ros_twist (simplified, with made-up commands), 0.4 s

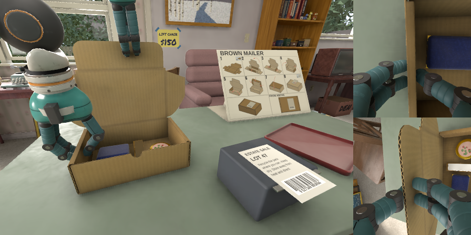R 602 -21 262, 42 -6 -91, -91 -6 -41, 0, tips 0 -8 145, 12 8 146, -12 9 146. L 511 106 54, 18 1 -98, 0 -100 -1, 5, tips 0 11 144, 12 -12 146, -12 -10 146. Base. Camera 193 -24 250, 89 -24 -39, -26 -97 0

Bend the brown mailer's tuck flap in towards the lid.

right_twist: {linear: {x: 0.026, y: 0.000, z: -0.062}, angular: {x: 0.02, y: -0.55, z: 0.00}}
right_gripper: {position: 0.000}
right_thumb: {thumb_x: 0.000, thumb_y: 0.000, thumb_z: 0.000}
right_index: {index_x: 0.000, index_y: 0.000, index_z: 0.000}
right_middle: {middle_x: 0.000, middle_y: 0.005, middle_z: 0.004}
left_twist: {linear: {x: 0.000, y: 0.000, z: 0.000}, angular: {x: 0.00, y: 0.00, z: 0.00}}
left_gripper: {position: 0.000}
left_thumb: {thumb_x: 0.000, thumb_y: 0.000, thumb_z: 0.000}
left_index: {index_x: 0.000, index_y: 0.000, index_z: 0.000}
left_middle: {middle_x: 0.000, middle_y: 0.000, middle_z: 0.000}
cmd_vel: {linear: {x: 0.000, y: 0.000}, angular: {z: 0.000}}
